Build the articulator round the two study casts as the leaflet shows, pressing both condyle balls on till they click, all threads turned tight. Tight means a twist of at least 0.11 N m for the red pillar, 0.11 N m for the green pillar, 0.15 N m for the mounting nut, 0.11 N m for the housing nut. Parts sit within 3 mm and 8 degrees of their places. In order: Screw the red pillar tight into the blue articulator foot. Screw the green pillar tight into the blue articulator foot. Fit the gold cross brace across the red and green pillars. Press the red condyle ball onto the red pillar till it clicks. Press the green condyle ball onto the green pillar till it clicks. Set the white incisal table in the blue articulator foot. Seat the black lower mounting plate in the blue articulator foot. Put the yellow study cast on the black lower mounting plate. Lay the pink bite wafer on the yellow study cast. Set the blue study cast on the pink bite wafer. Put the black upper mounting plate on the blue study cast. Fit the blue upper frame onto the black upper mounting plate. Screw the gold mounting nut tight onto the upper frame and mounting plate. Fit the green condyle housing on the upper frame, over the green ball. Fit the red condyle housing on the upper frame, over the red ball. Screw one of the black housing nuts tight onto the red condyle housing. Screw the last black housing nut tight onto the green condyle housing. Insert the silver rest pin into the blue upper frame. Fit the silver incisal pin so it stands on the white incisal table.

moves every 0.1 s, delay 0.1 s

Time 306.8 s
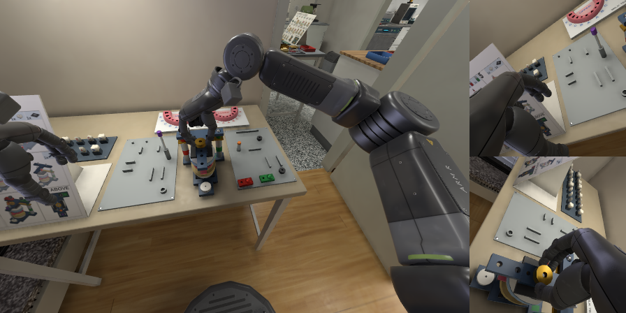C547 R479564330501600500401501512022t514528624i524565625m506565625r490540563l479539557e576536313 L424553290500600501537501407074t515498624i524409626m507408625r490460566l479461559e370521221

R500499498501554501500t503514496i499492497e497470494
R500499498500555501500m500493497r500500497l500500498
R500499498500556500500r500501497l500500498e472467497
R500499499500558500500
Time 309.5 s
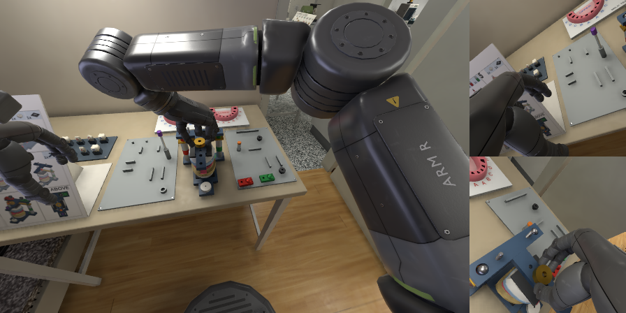C547 R479564329501600500586500550024t515526624i524566626m506565626r490543556l478542551e533510303 L424553290500600501537501407074t515498624i524409626m507408625r490460566l479461559e371521221

R502499499500460500500t500497500i500502500m500503500e526470489
R502498498501448500500t500499500i500502500
R502498498500446500500i500501500
R502499499500445501500i500501500m500501500r500498503l500499501
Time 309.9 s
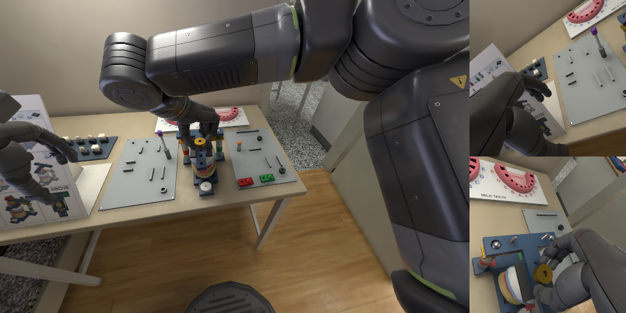C546 R479564329500600500547500588029t515524624i524569626m506569626r490543556l478542551e542502301 L424553290500600501537501407074t515498624i524409626m507408625r490460566l479461559e371521222

R502500500500445501500r500498506l501498505
R502499499500445500500r500500505l501498504
R502498499500445500500i499499500r500499503l501498506
R502498499500445501500r500500502e545526506
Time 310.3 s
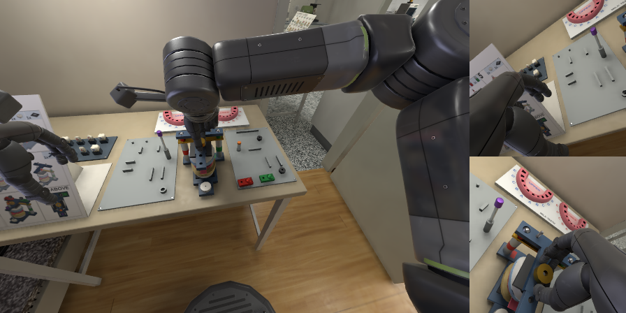C547 R479564329501600500474500597030t515525624i524570626m506569626r490542561l478540555e562506305 L424553290500600500537500407074t515498624i524409626m507408625r490460566l479461559e371521221

R502499500500446501500l500500504
R502499500500447501500r500500502l500500502
R501499501499449501500t500501500i500496499m500499499r500499503
R501499501499449500500t500505500i500493499r500499503e503547514
